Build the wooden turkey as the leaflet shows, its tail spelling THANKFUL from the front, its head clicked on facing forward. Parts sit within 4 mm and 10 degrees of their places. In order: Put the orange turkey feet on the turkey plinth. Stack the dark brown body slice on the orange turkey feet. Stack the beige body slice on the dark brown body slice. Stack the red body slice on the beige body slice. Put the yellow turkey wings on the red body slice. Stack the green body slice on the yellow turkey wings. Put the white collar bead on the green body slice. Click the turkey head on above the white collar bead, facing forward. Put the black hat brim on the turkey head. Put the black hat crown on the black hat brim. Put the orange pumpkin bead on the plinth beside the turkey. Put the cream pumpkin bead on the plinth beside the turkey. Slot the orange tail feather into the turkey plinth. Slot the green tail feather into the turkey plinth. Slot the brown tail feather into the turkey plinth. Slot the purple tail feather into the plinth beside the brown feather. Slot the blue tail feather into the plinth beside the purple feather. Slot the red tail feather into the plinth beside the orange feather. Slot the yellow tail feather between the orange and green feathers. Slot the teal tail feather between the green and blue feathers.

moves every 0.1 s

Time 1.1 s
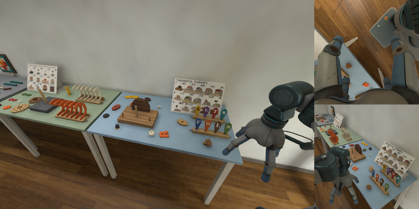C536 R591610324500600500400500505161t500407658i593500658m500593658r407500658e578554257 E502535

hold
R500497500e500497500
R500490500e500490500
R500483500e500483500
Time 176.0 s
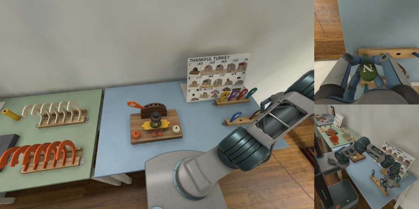C554 R666664352492600499421494562015t500483658i517500658m500517658r481500657e617572314 E493554

Rt500506497i493500496m500493496r508500496
Rt500510495i488500493m500488493r514500493
Rt500510495i486500493m500486492r515500493
hold
Rt500508496i488500494r513500494
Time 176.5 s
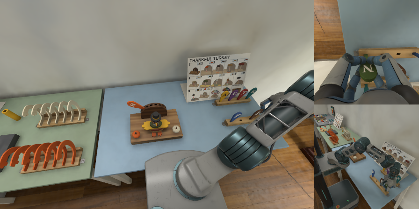C554 R666664352492600499421494562012t500485656i515500656m500516656r484500656e617572314 E493554

hold
hold
R500497500
R500492500
R499485502
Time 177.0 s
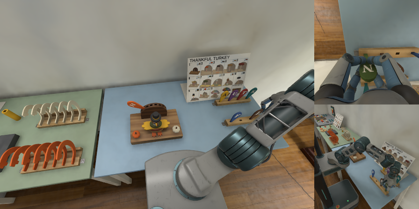C554 R666662352492600499421494562012t500485656i515500656m500516656r484500656e616572313 E493554

R498478505
R492470510
R484465513
R472466514500500499500
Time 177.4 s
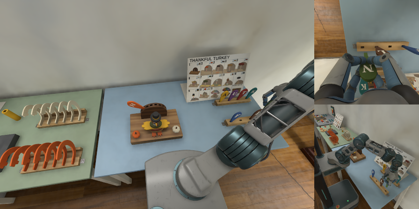C554 R661649357493600500421495562012t500485656i515500656m500516656r484500656e612567314 E493554

R461470512
R452477507500500499500e467475490
R448482503500500499500
R447487499500500499500
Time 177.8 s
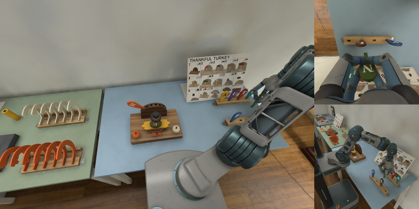C554 R641640359496600500421496562012t500485656i515500656m500516656r484500656e598557310 E493554

R445490498
R444492497500499500500
R444492496500500499500
R444492496
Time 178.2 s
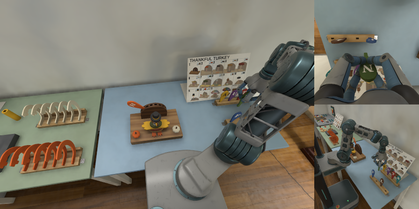C554 R617636358498600501421498562012t500485656i515500656m500516656r484500656e582549303 E493554

R444493497499500500500
R445493497499499500500
R444493497
R444493497500500499500
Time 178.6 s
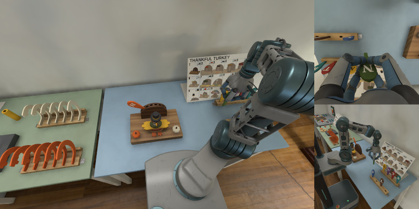C554 R594633357499600500421499561012t500485656i515500656m500516656r484500656e569547294 E493554

R444492497
R444492497
R445492497499500500500
R445491498500500499500
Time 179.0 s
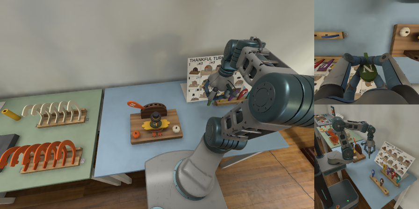C554 R570630356501600500421501562012t500485656i515500656m500516656r484500656e561548287 E493554

R444491498500500499500e495504493
R444491498
R445491499499500500500
R444491499499500499500
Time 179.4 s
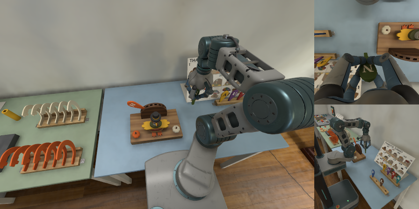C554 R546626356503600500421502562012t500485656i515500656m500516656r484500656e559550285 E493554

R444491498500500499500
R445491498i488499494m499487494r513499493
R445491498500499500500
R444492498500499499500
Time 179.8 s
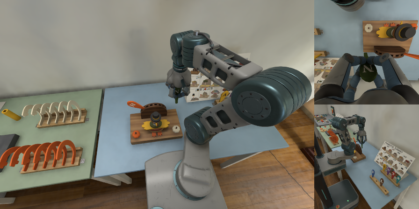C554 R523622355505600501421503561012t500485656i515500656m500516657r484500656e555550291 E493554

R444493497
R445494498500500499500
R446496498
R451498498
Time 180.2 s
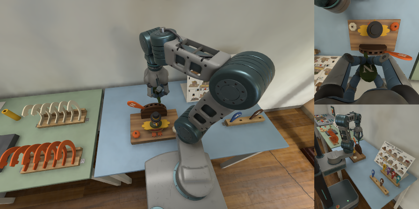C554 R499620354507600501421505561012t500485656i515500656m500516657r484500656e544548300 E493554

R460501498500500500500
R475505499
R487508500
R496507500
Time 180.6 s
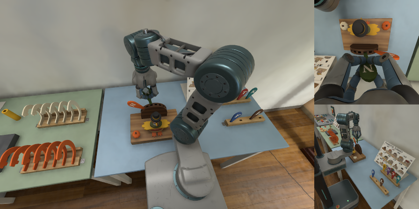C554 R489622354507600501421505561012t500485656i515500656m500516657r484500656e536547304 E493554

R500505500
hold
hold
R501500501
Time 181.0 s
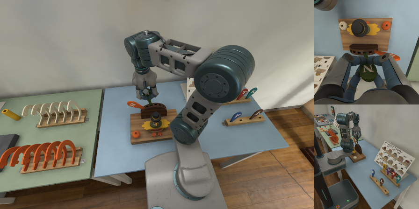C554 R490623354507600501421505561012t500485656i515500656m500516657r484500656e536547304 E493554

Ri488499494m499487493r513499493
hold
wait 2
R501501500501500500500
R501502500
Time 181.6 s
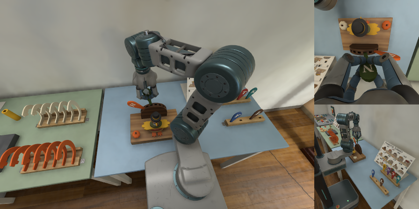C554 R490623354507600501421504561011t500485656i515500656m500516657r484500656e536547304 E493554

R501504499501500500500
R501506500
R502507500501500500500
R502507500
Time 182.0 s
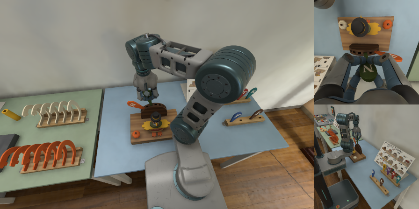C554 R490626354507600503421504561011t500485656i515500656m500516657r484500656e537547304 E493554

R501505500
R501504500i488499494m499487493r513499493
Ri488499494m499487493r513499493
Ri488499494m499487493r513499493
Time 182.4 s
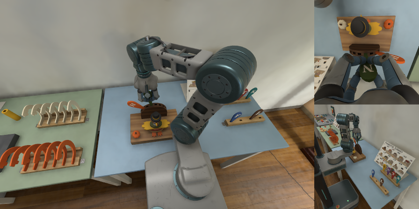C554 R491628354507600503421504562011t500485656i515500656m500516657r484500656e537547304 E493554

Ri488499494m499487493r513499493
Ri488499494m499487493r513499493
R500500500i488499494m499487493r513499493
R500502500i488499494m499487493r513499493
R500505500i488499494m499487493r513499493
R501508500i488499494m499487493r513499493
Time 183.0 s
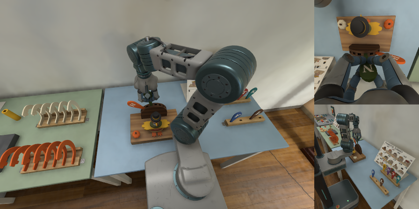C554 R491629354507600503421504562011t500485656i515500656m500516657r484500656e537547304 E493554

R502509500t500507497i488499494m499487493r513499493
R502508501i488498494m499487493r513499493
R501506501t500506498i491499496m499490495r510499495
Rt500502499i497500499m500497499r503500499
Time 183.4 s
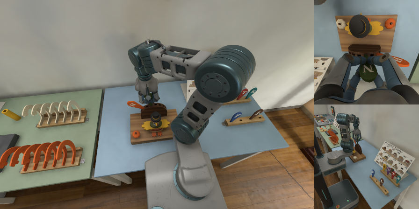C554 R491632354507600503421503561012t500485657i515500656m500516657r484500656e536547304 E493554

R501502500t500499500i501500500m500501500r499500500
Rt500497500i503500500m500503500r497500500
Rt500495500i505500500m500505500r495500500
Rt500486500i513500500m500513500r487500500
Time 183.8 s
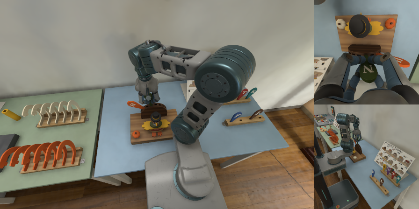C554 R491632354507600503421503561018t500482657i518500657m500519657r481500657e536547304 E493554

Rt500486500i514500500m500512500r486500500
Rt500491500i509500500m500508500r492500500
Rt500498501i503500501r498500501
hold
Rt500501500
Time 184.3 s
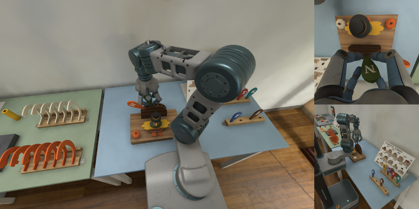C554 R491632354507600503421504562040t500470658i530500658m500530657r470500658e536547304 E493554

hold
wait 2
R499495500
R498489499
R496480499
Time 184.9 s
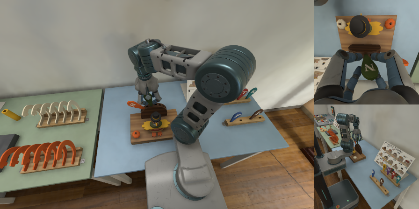C554 R491630354507600503421503562040t500471657i530500658m500530657r470500658e537547304 E493554

R495472499499500499500
R498469500
R503470500500499500500
R518475500502499501500
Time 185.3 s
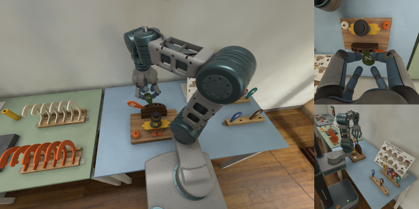C554 R491618354507600502421504561040t500471657i530500658m500530657r470500658e538547303 E493554

R533482501503500501500t500499500i501500500m500501500r499500500
R545492501504500501500
R552500501505500500500
R555505501505500499500
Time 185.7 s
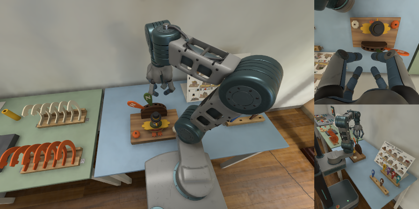C554 R508613354504600509421498561042t500470657i530500658m500531657r469500658e551549297 E493554

R556508501504501498500
R555511500504501497500
R554513499504500497500
R554513500504500496500
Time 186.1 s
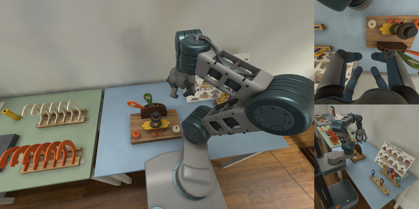C554 R531617354507599515421496561042t500470657i531500658m500531657r469500658e564554286 E493554

R554513500503501495500
R554514499503501495500
R554514499502501495500e510501480
R554513499501501494500e504498484
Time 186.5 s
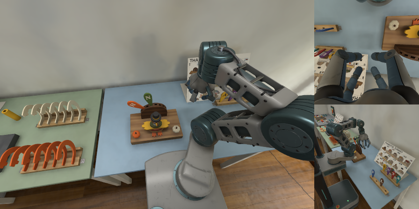C554 R552622354512598518421498561042t500470657i531500658m500531657r469500658e569555276 E493554

R553512499500501494500
R552512499500500495500
R554512499499500495500
R554513499499501495500
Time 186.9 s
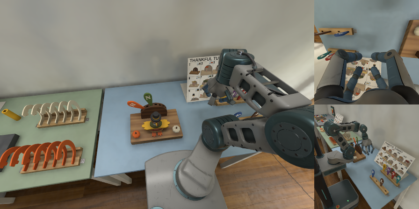C554 R578628353520596517422506562042t500470657i531500658m500531657r469500658e567553272 E493554

R553513500499501496500
R553512499498500497500
R554512499498500497500
R554513500498501498500
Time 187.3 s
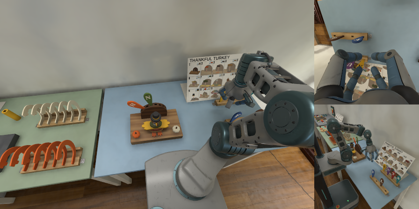C554 R601633352525596514422511562042t500470657i531500658m500531657r469500658e566549278 E493554

R554513500497501498500
R554512500497500499500
R554512499497500500500
R554513500497500501500
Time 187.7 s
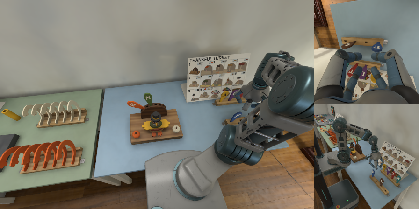C554 R624639351525596509423515562042t500470657i531500658m500531657r469500658e573547289 E493554

R554514500497500501500
R550515501497501500500
R542517501498500498500
R528520502500500493500
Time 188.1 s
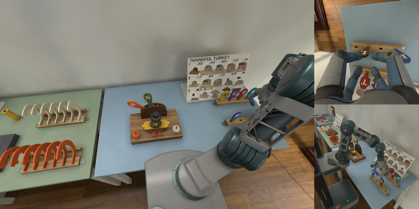C554 R645646350524597504422517561042t500470657i531500658m500531657r469500658e586550300 E493554

R514523501501500488500
R502524501502500484500
R496523501503500483500
R496518501502500486500
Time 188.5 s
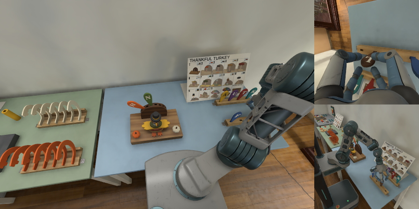C554 R649656350542591506427530561042t500470657i531500658m500531657r469500658e586551305 E493554

R497511501501500491500
R498505501501500495500
hold
hold
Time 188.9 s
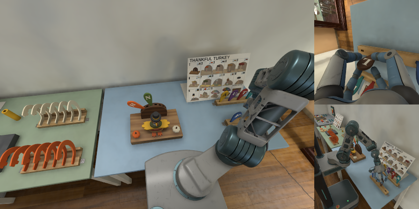C554 R648659350550586507430536562042t500470657i531500658m500531657r469500658e585551307 E493554

R499500501
hold
hold
hold
R501502500
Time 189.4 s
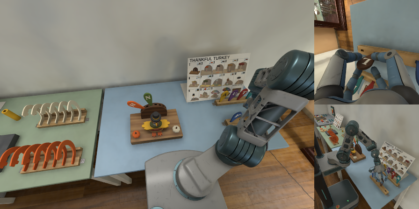C554 R648659350550586507430536562042t500470657i531500658m500531657r469500658e584551308 E493554

R501505499
R501506498
R501505498
hold
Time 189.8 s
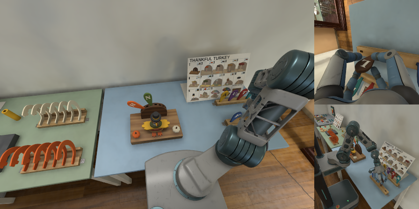C554 R648661350550586507430536562042t500470657i531500658m500531657r469500658e585552309 E493554

hold
Rt500504500i494500500m500496500r506500500
hold
Rt500504500i494500500m500496500
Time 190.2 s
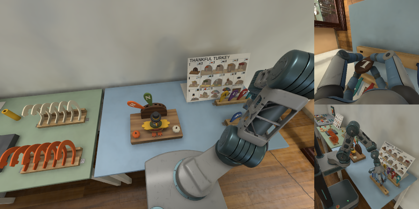C554 R649661350550586507430536562036t500473657i526500658m500528657r474500658e586552309 E493554

Rt500504500i494500499m500496500r506500499
Rt500504501i494500500m500496501r506500500
Rt500504500i495500500m500496500
Rt500505500i495500500m500495500r505500500
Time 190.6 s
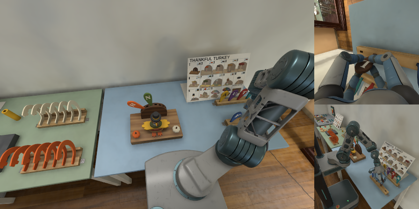C554 R649661350550586507430536562027t500478658i520500658m500523658r480500658e586552309 E493554

Rt500506500i495500500m500495500r505500500
Rt500505500i495500500m500495500r505500500
Rt500505500i495500500m500495500r505500500
Rt500501500i499500500m500495500r500500499
Rt500503498i495500497m500496498r505500497
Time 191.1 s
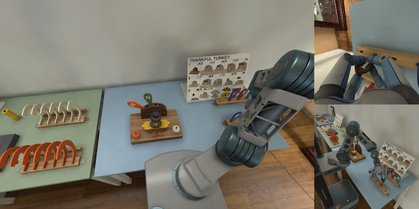C554 R649661350550586507430536562017t500483658i516500658m500519658r483500658e586552309 E493554

Rt500507496i490500494m500491495r511500494
Rt500511494i484500491m500486491r517500491
Rm500486492
Rt500508496
Rm500488494r515500493
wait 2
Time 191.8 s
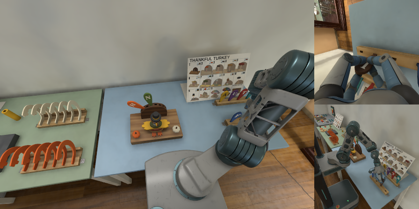C554 R649661350550586507430536562013t500485656i514500657m500516656r485500657e586552309 E493554

R500497500
R499493500
R497487501500500501500
R493483503500500503500
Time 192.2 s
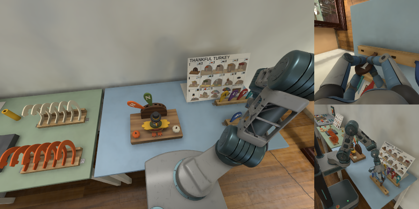C554 R648657350549587507430535562013t500485656i515500657m500516656r485500657e584551307 E493554

R483480506500500506500
R471479509499500510500
R462480512498500513500
R455482513497500515500e490497492
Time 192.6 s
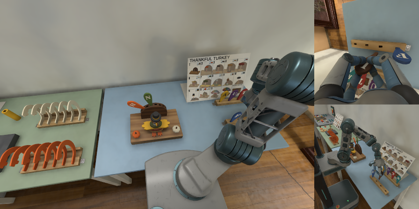C554 R634649354536593506425525561013t500485656i515500657m500516656r485500657e579549302 E493554

R451485511497500515500e492497493
R449488509497500516500e492498494
R448492507498500516500
R448495505498500516500
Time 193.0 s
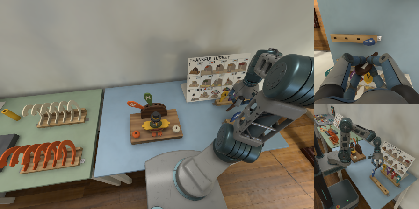C554 R612644358515599503421510561013t500485656i515500657m500516656r485500657e575548298 E493554

R448496502497500517500
R447497501497500517500
R447499501498500516500r515500492
R446500501498500516500
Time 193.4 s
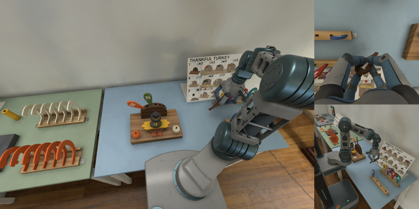C554 R589643359493600500421494561013t500485656i515500657m500516656r485500657e572547298 E493554

R447499501497501517500
R447499501497500517500
R447499502498500517500
R447499502498500517500
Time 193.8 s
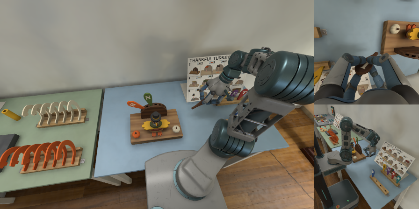C554 R566642360470595497424478561013t500485656i515500657m500516656r485500657e571547301 E493554

R447499502497500517500
R447499501497500517500
R452500501498501515500
R458501501499501512500t500507497r516500491
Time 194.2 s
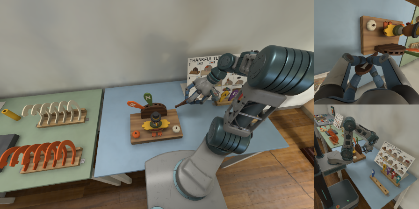C554 R544642360451587494430465562013t500485656i515500657m500516656r485500657e569548308 E493554

R469502500499500508500
R480504499499500505500
R489504499
R494502500
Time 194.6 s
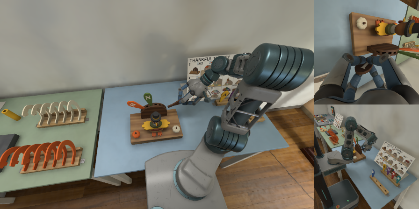C554 R536643360446584493432462562013t500485657i515500657m500516656r485500657e568548311 E493554

R497501500
hold
hold
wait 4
R499500499501500501500
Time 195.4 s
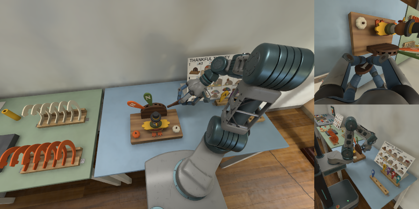C554 R536643360446584493432461563013t500485657i515500657m500516656r485500657e568548311 E493554

R498501499
R497502499501501500500
R495503499501501500500
R494503498
